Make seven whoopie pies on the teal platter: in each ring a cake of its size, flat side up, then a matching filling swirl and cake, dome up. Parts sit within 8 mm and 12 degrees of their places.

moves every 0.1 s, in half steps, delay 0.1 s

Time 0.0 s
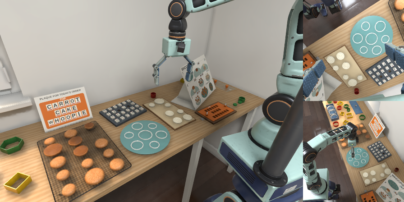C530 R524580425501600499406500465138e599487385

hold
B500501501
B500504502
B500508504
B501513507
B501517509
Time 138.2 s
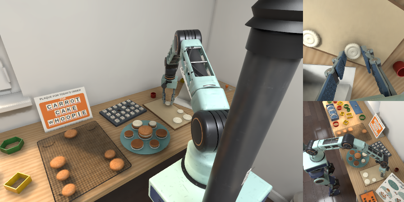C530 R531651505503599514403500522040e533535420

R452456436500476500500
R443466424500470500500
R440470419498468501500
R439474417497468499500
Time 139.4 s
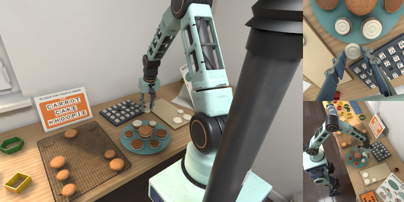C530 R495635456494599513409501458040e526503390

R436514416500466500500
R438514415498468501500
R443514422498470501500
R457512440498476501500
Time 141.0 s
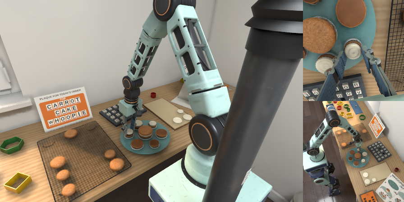C530 R474650428490599509431500428040e514505388

hold
hold
hold
R500500500500500500510
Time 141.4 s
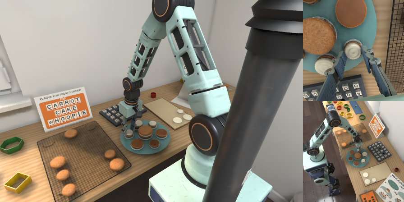C530 R474651428490599510431500428040e514505388

hold
hold
hold
R500492500
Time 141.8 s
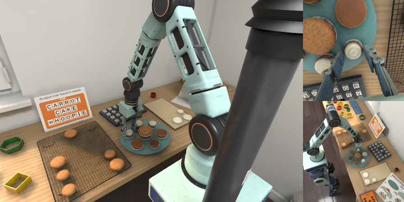C530 R474651428490599510431500428050e514505388

R500480500
R505462503
R513444506500504500500
R533442517497512499500
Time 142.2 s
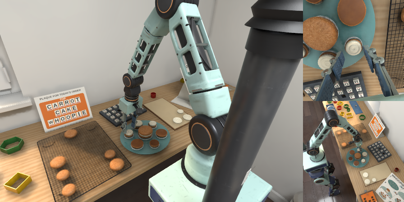C530 R475645428490599510431500428050e516503386

R560456529497522499500
R581474541496528499500
R593482547495532497500
R597486550495534497508e544498513
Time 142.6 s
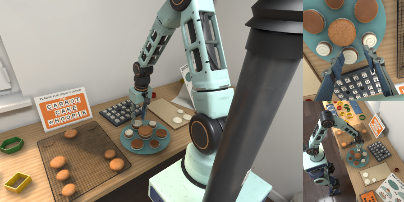C530 R488636435492599509419499441050e525498382

R597490550496534499500e543502515
R598492550496534499514
R598494550495534497500
R597498550495534497508
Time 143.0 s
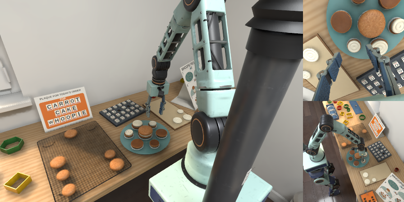C530 R510634446495600507407498464065e533498385

R596504548495534497500
R598510548497534497503
R597518550497534499500
R596528548496534499500
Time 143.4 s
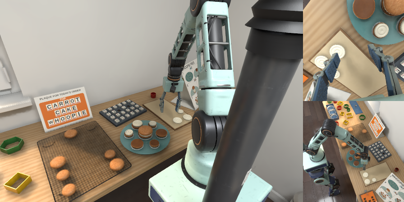C530 R530635457498600504401498489074e539501391

R592538548496532499500
R586548545497530497500
R581554543499528496500
R568548534499524498500
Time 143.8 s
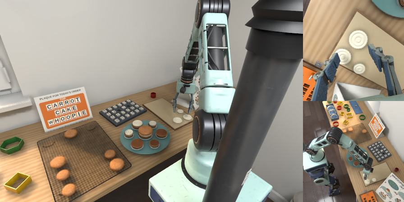C530 R550644467500600501401499512074e545510402

R548536524500516500500
R528520514500510500500
hold
hold
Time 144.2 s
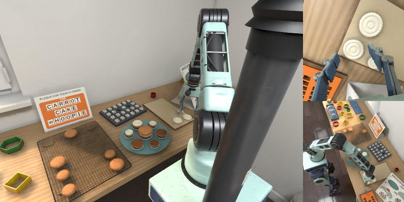C530 R559651472499600499403500524074e550518409

hold
R500500500
R500502500
R499508498
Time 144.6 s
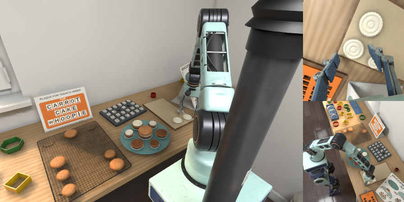C530 R559651472500600500403500523074e550518409

R497516499
R497522499
R497524499
R499518498
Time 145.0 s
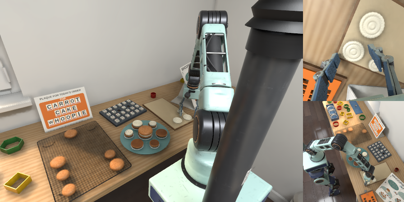C530 R559654471500600500403500523074e550520410

R499510498
R500504500
R500502500
hold
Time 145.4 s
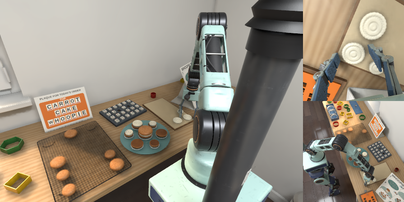C530 R559657471500600500403500523074e550521412

R500500500499500498479
hold
R500500500500500500500
hold
hold
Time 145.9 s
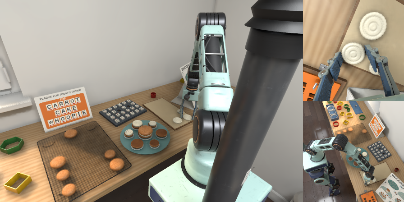C530 R558657471500600500403500523054e549521412

hold
hold
hold
R500488500
R497472499
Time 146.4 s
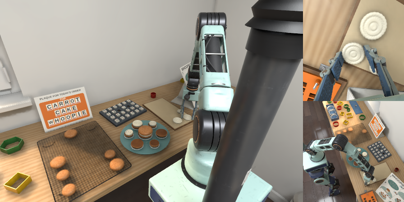C530 R559656471500600500403500523054e549521412

R493454492500502500500
R484442484500506500500
R466442467500512500500
R447450448500518500500
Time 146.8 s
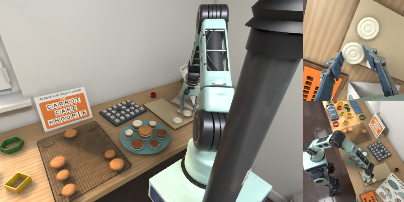C530 R556646469500600500404500527053e548515407

R436460439500522500500
R429466433498526501500
R429478431498526501500
R426490428498526501500
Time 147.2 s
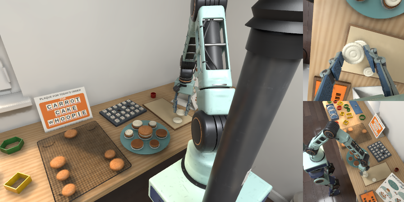C530 R542637455500600501410500543053e540504395

R428500427498526501500
R426508428498526501500
R427514431498526501500
R435516437498524501500
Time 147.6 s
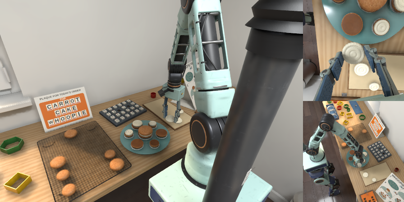C530 R526638439501600501420500560053e531498385

R451514453499518503500
R469508470499510503500
R487504485
R496502495
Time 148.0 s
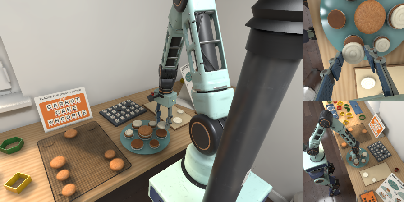C530 R517640430500600500427500569053e525497381

R500500500500500500500
hold
hold
R498512501
R498526501
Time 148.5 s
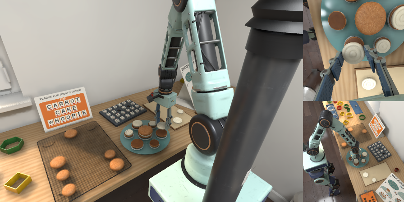C530 R517641430500600500427500569053e525497381

R499540503
R500546500
R500536500
R500520500
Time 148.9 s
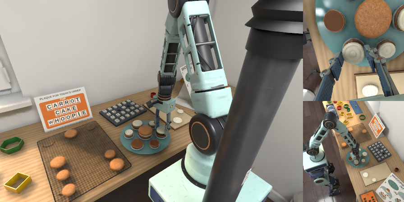C530 R517649430500600500427500569053e523501387

R500506500
hold
hold
R500500500500500500510
hold
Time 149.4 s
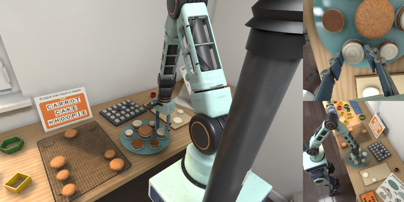C530 R517651430500600500427500569053e523502389

hold
hold
R500492500
R500480500
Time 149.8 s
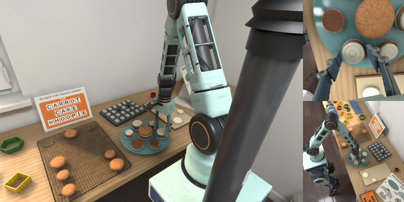C530 R517651430500600500427500569064e523502389

R503464503
R507446508500498500500
R521444525500492500500
R537456547500484500500
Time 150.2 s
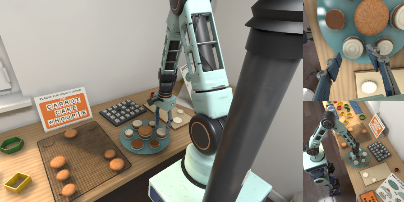C530 R518643431500600500427500568064e525498383

R551474565499480498507
R559486575499478498500e536516539
R560502575500478500510e538526551
R560520575500478500500
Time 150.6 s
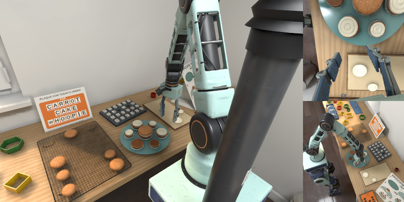C530 R527636444500600500418500557069e531499386

R552540567500478500500
R545556559502482499500
R536558545502486499500
R523546530502490499500
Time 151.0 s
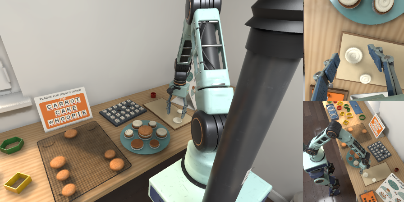C530 R539644458500600499410500544074e537508400

R509526516
R504510505
hold
hold
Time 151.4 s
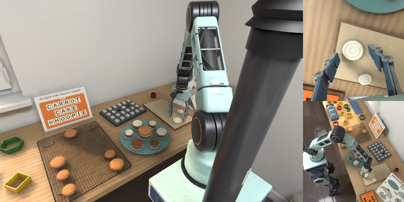C530 R542651463500600499408500540074e539513405

R500508500
R502516499
R502522499
R502524499
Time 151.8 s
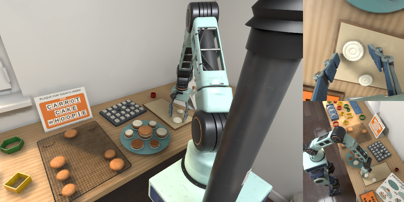C530 R542653463500600500408500540074e539514406

R500518500
R500510500
hold
hold
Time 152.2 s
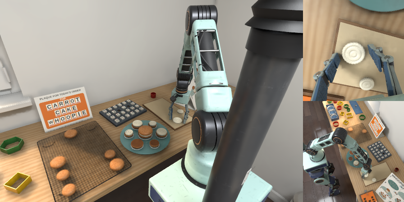C530 R542656463500600500408500540074e539516408

R500500500500500500479
hold
hold
hold
